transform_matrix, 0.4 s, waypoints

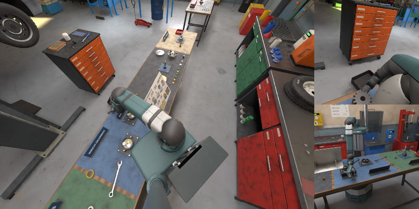R 681 192 884, 19 47 -87, 95 -31 4, 16, tips 15 24 124, 15 66 126, 6 44 68. Base. Camera -6 132 1850, 41 -31 -86, -61 -79 0
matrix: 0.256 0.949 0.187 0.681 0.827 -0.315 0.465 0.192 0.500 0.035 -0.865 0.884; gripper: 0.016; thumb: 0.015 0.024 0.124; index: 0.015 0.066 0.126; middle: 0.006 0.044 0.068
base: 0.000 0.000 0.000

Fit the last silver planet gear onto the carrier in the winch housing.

matrix: 0.256 0.949 0.186 0.681 0.828 -0.315 0.465 0.192 0.500 0.035 -0.866 0.893; gripper: 0.001; thumb: 0.016 0.037 0.122; index: 0.017 0.054 0.122; middle: 0.006 0.044 0.063
